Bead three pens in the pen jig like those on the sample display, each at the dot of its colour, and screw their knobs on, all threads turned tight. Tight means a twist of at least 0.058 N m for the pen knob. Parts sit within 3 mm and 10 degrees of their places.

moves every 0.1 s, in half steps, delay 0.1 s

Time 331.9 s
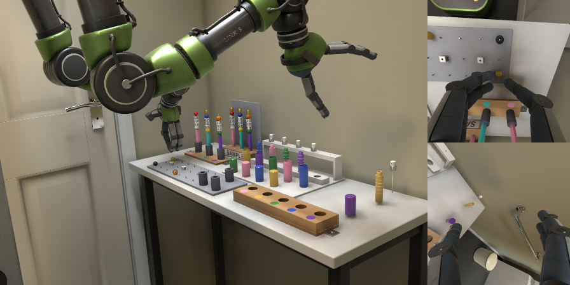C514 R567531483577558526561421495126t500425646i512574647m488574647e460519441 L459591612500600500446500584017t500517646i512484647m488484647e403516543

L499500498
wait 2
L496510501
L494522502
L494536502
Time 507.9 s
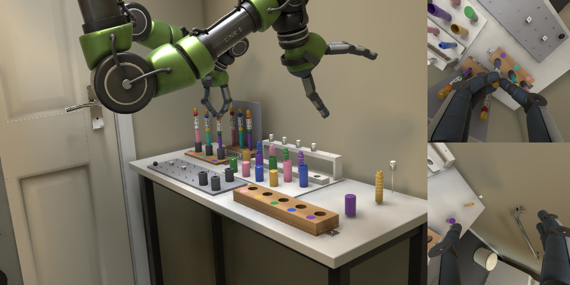C514 R567531483577558526561421495126t500425646i512574647m488574647e460519441 L499564610500600500405500532000t500508644i512492645m488490646e442490562

L498498501499552498500
L498498501499574498500
L496498501500586500500
L496498501502590499500
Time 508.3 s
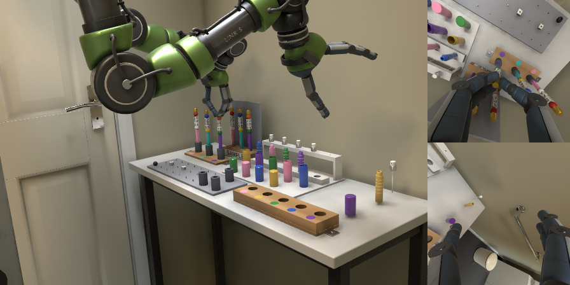C514 R567531483577558526561421495126t500425646i512574647m488574647e460519441 L499564611500600499422501563000t500508644i512492645m488491646e438496558

L498498501503590501500
L498498501502592499500
L500498500500592500500
L499498498500592500500t500491496i500506498m500507497
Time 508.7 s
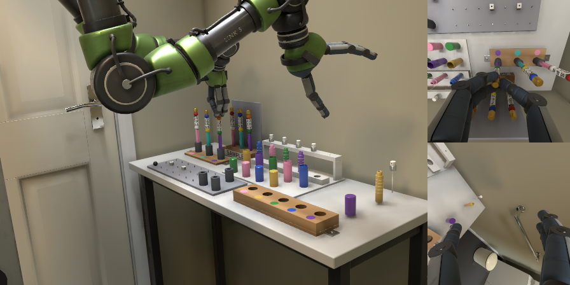C514 R567531483577558526561421495126t500425646i512574647m488574647e460519441 L499564611500600499463501593000t500508644i512491646m488493646e430503553

L499498498502592499500t500489495i500508497m500507497
L499498498502592499500t500493497i500507498m500503499
L499498498502592499500t500491497i500509497m500503499
L498498501502576499500t500490496i500510496
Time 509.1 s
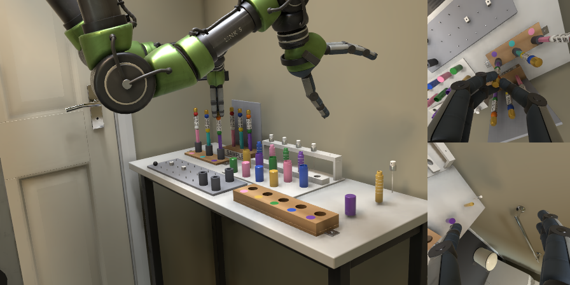C514 R567531483577558526561421495126t500425646i512574647m488574647e460519441 L499564611500600499508501600000t500508644i512489647m488494645e424507550

L497498499502548499500t500489494i500511495m500505497
Lt500489495i500510496m500506497
hold
L499498498
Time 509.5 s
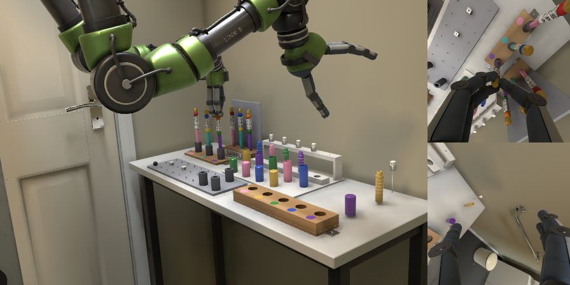C514 R567531483577558526561421495126t500425646i512574647m488574647e460519441 L499564611500600500534500594000t500507644i512490646m488495645e420509549

hold
hold
L497498499500514500500
L499498498500528500500t500494497i500506498m500501499
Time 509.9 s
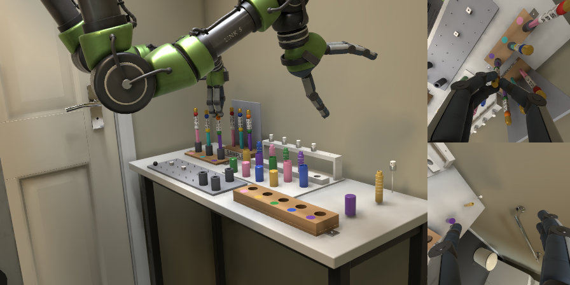C514 R567531483577558526561421495126t500425646i512574647m488574647e460519441 L500564611500600500535500594000t500508644i512490646m488495645e419509549

L499498498500540500500t500503500i500499500m500494501
L499498498500544500500t500509501i500495500m500489501
L498498497499544498500t500510501i500495500m500489502
L499498498499542498500m500488502
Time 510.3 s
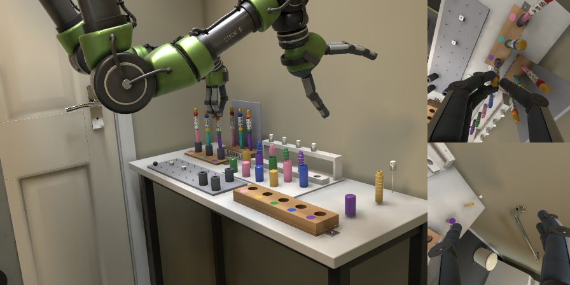C514 R567531483577558526561421495126t500425646i512574647m488574647e460519441 L500564611500600500556500583011t500514645i512485647m488488646e417510549

L499498498499534498500t500503501i500498500m500492502
L498500501500526500500m500496500
Li500500499m500501500
L499498498502508499500i500501500
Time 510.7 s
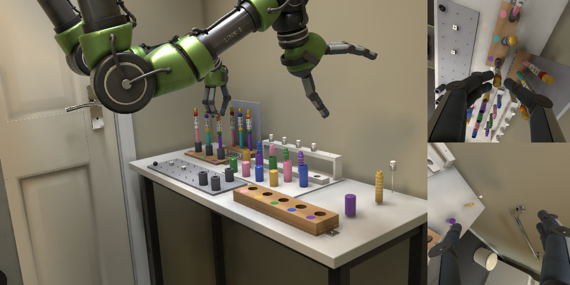C514 R567531483577558526561421495126t500425646i512574647m488574647e460519441 L500564611500600500568500573018t500518646i512483647m488481647e416511549

L499498498
hold
hold
L497498499500480500500
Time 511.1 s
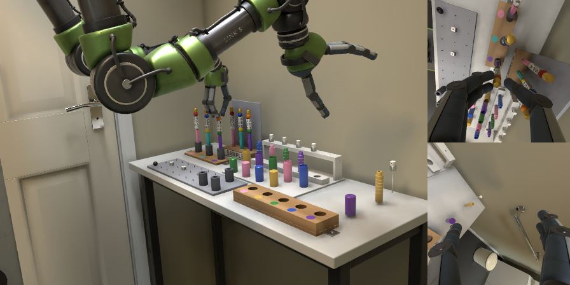C514 R567531483577558526561421495126t500425646i512574647m488574647e460519441 L500564611500600500570499571016t500517646i512484647m488484647e416511549

L496498498498458501500
L496498498498424501500
L496498498500398500500
L496498501500380500500
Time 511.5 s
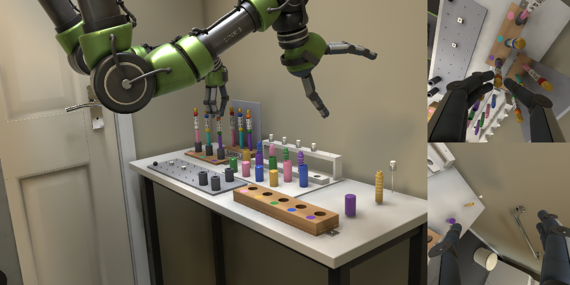C514 R567531483577558526561421495126t500425646i512574647m488574647e460519441 L499564611500600499549501587016t500517646i512484647m488484647e417510549

L496498501502372499500
L497498502502370499500
L497498499503370501500
L497496499501370502500
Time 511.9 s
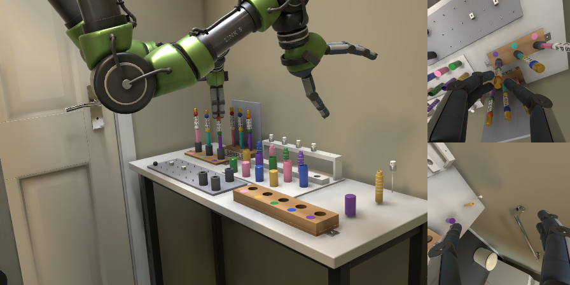C514 R567531483577558526561421495126t500425646i512574647m488574647e460519441 L499564611501600499472501596016t500517646i512484647m488484647e428504552

L496496498501376502500
L494496499501410502500
L494496499501450502500
hold
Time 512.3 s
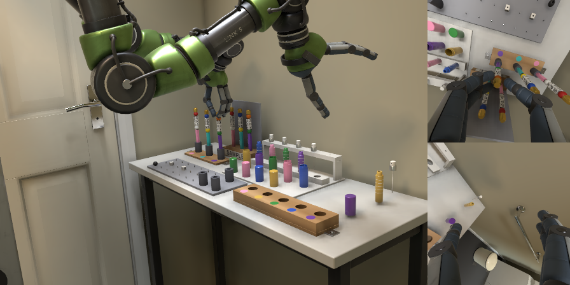C514 R567531483577558526561421495126t500425646i512574647m488574647e460519441 L499564611500600500425500566016t500517646i512484647m488484647e437497557

L497498499
hold
hold
hold
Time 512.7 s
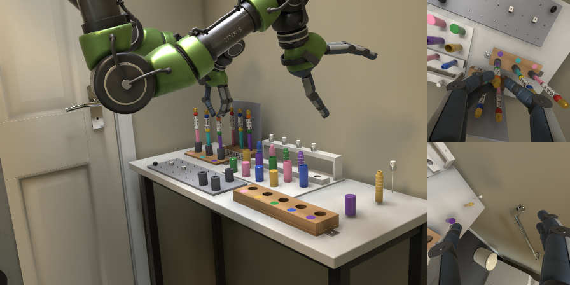C514 R567531483577558526561421495126t500425646i512574647m488574647e460519441 L499564611500600500424500565016t500517646i512484647m488484647e437496557

hold
Lt500495500i500505500m500504500
Lt500494500m500505500
Lt500494500i500506500m500505500
Lt500494500i500506500m500506500
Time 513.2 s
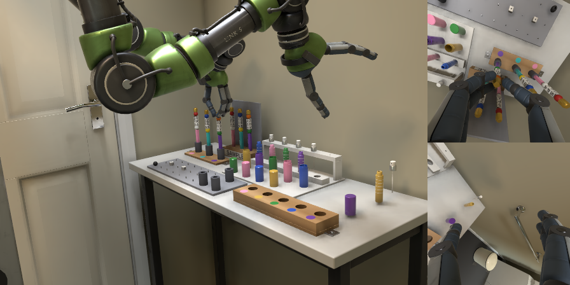C514 R567531483577558526561421495126t500425646i512574647m488574647e460519441 L499564611500600500424500565007t500512646i512489647m488488647e437496557

Lt500494500i500506500m500506500
Lt500498499i500501499m500501499
Lt500493496i500505497m500505497
Lt500487493i500509495m500509495
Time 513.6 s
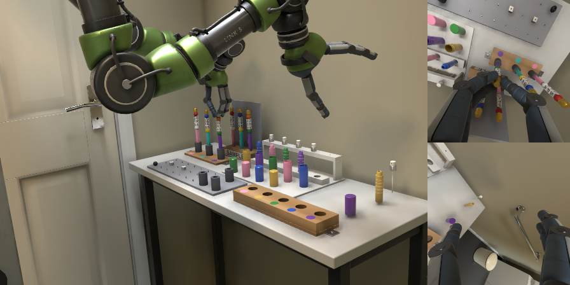C514 R567531483577558526561421495126t500425646i512574647m488574647e460519441 L499564611500600500424500565004t500511646i512490647m488489647e437496557

Lt500484492i500512495m500512495
L497498499500504500500
L500498500499514498500t500487494i500512495m500509496
L500498500499536498500m500508497
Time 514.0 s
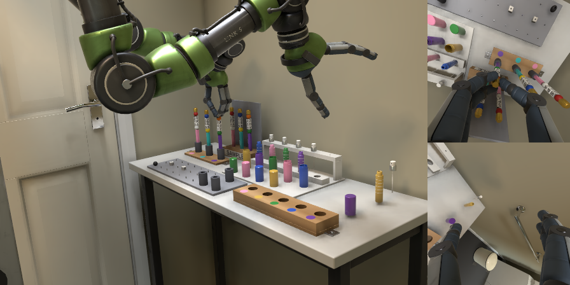C514 R567531483577558526561421495126t500425646i512574647m488574647e460519441 L499564611500600500425500567000t500508645i512491647m488492645e437497557

L501498502500558500500i500513494
L498498501500574500500
L498498501502580499500i500512495m500508496
L500498500502582499500
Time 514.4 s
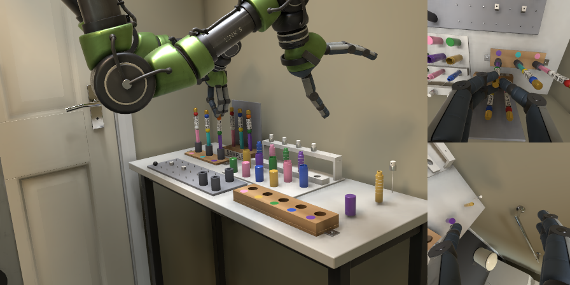C514 R567531483577558526561421495126t500425646i512574647m488574647e460519441 L499564611500600499454501589000t500508645i512491646m488493645e432501554

L500498500502582499500
L500498500502584499500
L499498498502584499500
L499498498502584499500
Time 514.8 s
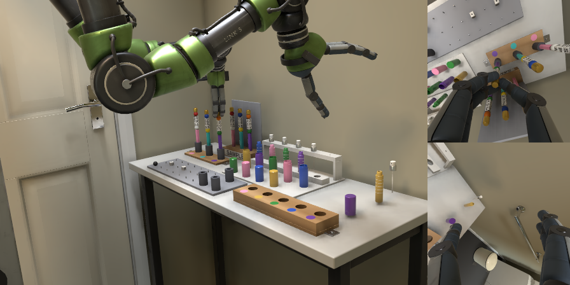C514 R567531483577558526561421495126t500425646i512574647m488574647e460519441 L499564611500600500499500600000t500507644i512492646m488495644e425506550

L501498497500578500500
L499498498499556498500
L499496498499532498500
hold
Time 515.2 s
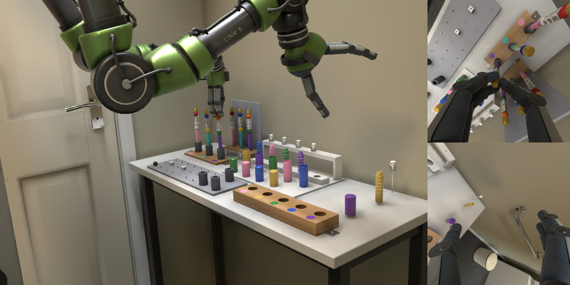C514 R567531483577558526561421495126t500425646i512574647m488574647e460519441 L500564611500600500533500594000t500507644i512492646m488495644e420509549

hold
hold
hold
L498498497500514500500t500490495i500509496m500504498
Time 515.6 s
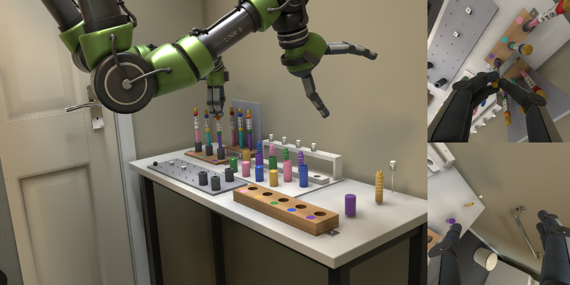C514 R567531483577558526561421495126t500425646i512574647m488574647e460519441 L500564611500600500535500594000t500507644i512492646m488495644e420509549

L498498497500528500500t500497498i500502498m500498500
L499498498502540499500t500506500i500495500m500491502
L499498498502544499500t500509501i500493500m500489503
L499498498499542498500t500510501i500494500m500488503
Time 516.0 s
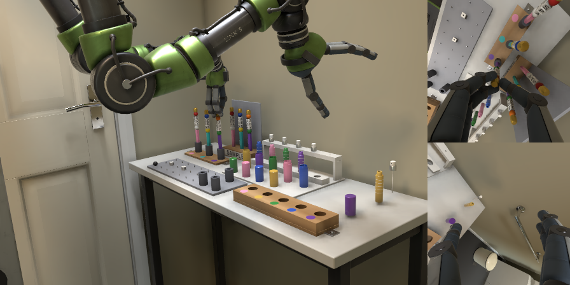C514 R567531483577558526561421495126t500425646i512574647m488574647e460519441 L500564611500600500548500588002t500510644i512487647m488493644e419510549

L499498498499540498500t500506501m500488503
L499498498499534498500m500490502
L499498498500526500500m500493501
L499498498500516500500i500501500m500501500
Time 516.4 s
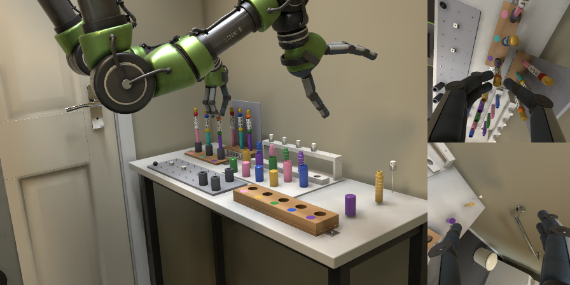C514 R567531483577558526561421495126t500425646i512574647m488574647e460519441 L500564611500600500567500574019t500517645i512483647m488480647e416510549

hold
Lm500504499
hold
hold
Lt500495500i500505500m500505500
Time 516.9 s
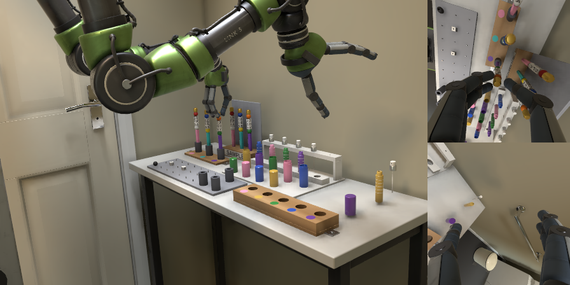C514 R567531483577558526561421495126t500425646i512574647m488574647e460519441 L500564611500600500570500572017t500517645i512484647m488483647e416510549

L497500499
Lt500495500i500505500m500505500
Lt500495500i500505500m500505500
Lt500495500i500505500m500505500
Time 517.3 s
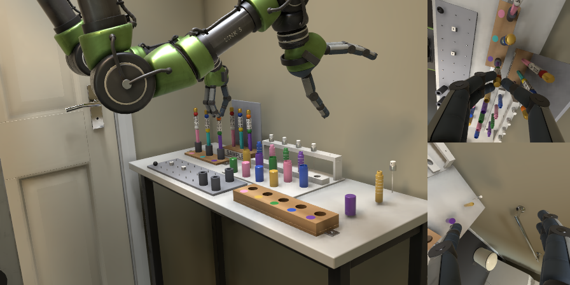C514 R567531483577558526561421495126t500425646i512574647m488574647e460519441 L500564611500600500570500572007t500512645i512488647m488488647e416511549

Lt500497500i500505500m500505500
Lt500498499i500502499m500502499
Lt500497498i500502498m500502498
Lt500496498
hold
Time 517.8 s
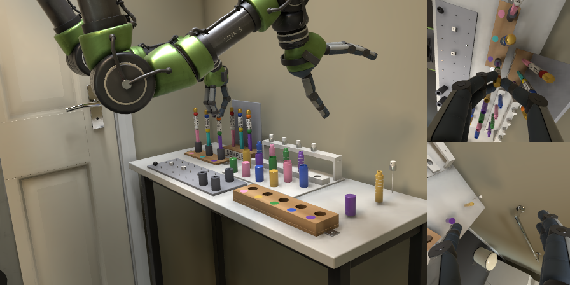C514 R567531483577558526561421495126t500425646i512574647m488574647e460519441 L500564611500600500570500572004t500511646i512490647m488490647e416511549

Lt500497499
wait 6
L499498498500498500500
hold
hold
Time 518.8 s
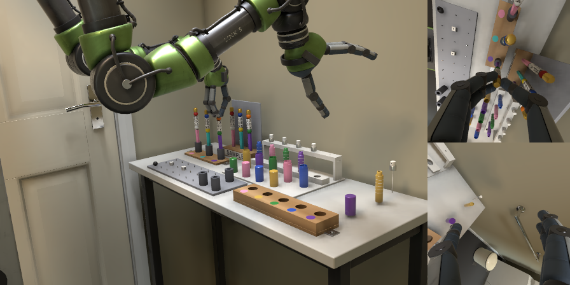C514 R567531483577558526561421495126t500425646i512574647m488574647e460519441 L500564611500600500569500572004t500511645i512490646m488489646e416510549

hold
L497498499t500498499i500502500
Lt500499500i500501500m500501500
Lt500501500i500499500m500499500
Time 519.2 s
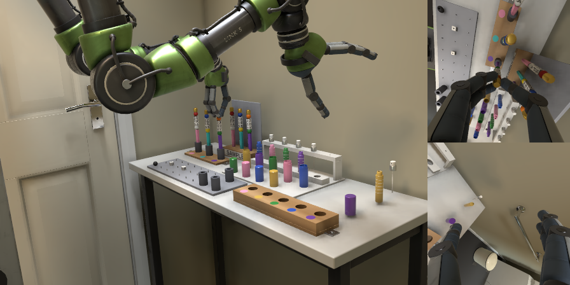C514 R567531483577558526561421495126t500425646i512574647m488574647e460519441 L500564611500600500569500572004t500511645i512490647m488489646e416510549

Lt500502500i500498500m500498500
Lt500504500i500496500m500496500
Lt500504500i500496500m500495500
Lt500504500m500497500
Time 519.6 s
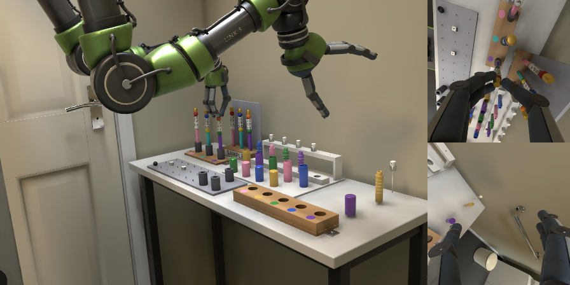C514 R567531483577558526561421495126t500425646i512574647m488574647e460519441 L500564611500600500569500572010t500514646i512487647m488487647e416510549

Li500498500
hold
Lt500501500i500499500
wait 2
L498498501502494499500
L498498501502488499500
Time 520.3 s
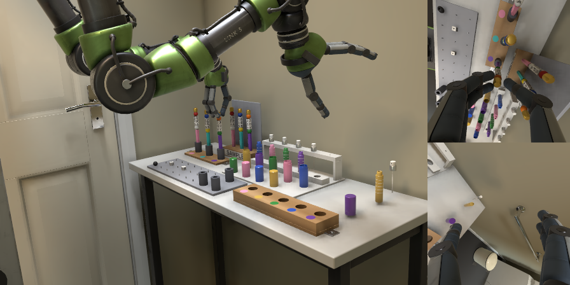C514 R567531483577558526561421495126t500425646i512574647m488574647e460519441 L500564611500600500569500572016t500517646i512484647m488484647e416510549

L498498501502488499500
L497498499500492500500
L499498498
hold
